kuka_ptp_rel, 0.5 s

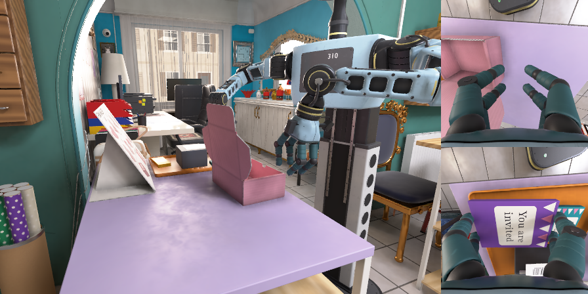R joints 89 106 -118 129 71 -68 -45, 283 -408 854, 0 0 -100, 31 95 0, 112, tips 18 -70 128, 19 68 129, -19 68 129, -19 -70 129. L joints 62 52 -70 114 80 -80 -44, 436 134 931, 3 -27 -96, 20 95 -25, 31, tips 19 23 131, 19 -23 131, -19 -23 132, -19 23 131. Torso joints 721. Base. Camera 949 536 1130, -57 -79 -23, -81 58 -1

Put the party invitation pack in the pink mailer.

R: PTP_REL {A1 1.17, A2 -4.07, A3 2.04, A4 3.52, A5 0.91, A6 -3.63, A7 6.88}
R: GRIP(107.5)
L: PTP_REL {A1 -0.03, A2 0.03, A3 0.01, A4 -0.08, A5 0.03, A6 0.04, A7 -0.11}
